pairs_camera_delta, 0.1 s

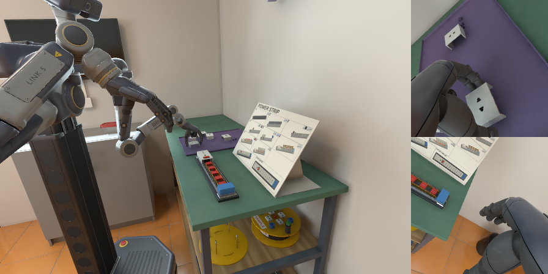R -155 -21 525, 6 94 33, 98 -12 15, 96, tips 15 -12 123, 21 106 124, 4 106 125, -13 107 122, -28 104 102. L -70 37 1207, 6 94 33, -94 17 -30, 65, tips 15 -6 125, 24 -87 126, 6 -87 125, -10 -40 66, -21 -39 59. Base. Camera 454, -6 -94 -33

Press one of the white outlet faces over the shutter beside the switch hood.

R: thumb thumb_x=+0 thumb_y=+0 thumb_z=+0 | L: position x=+0 y=+0 z=+0 grip=-8 thumb thumb_x=+0 thumb_y=-4 thumb_z=+0 index index_x=+0 index_y=+4 index_z=+0 middle middle_x=+0 middle_y=+5 middle_z=+0 ring ring_x=+0 ring_y=+0 ring_z=+0 little little_x=+0 little_y=+0 little_z=+0 | base forward=+0 left=+0 turn_left=+0.0
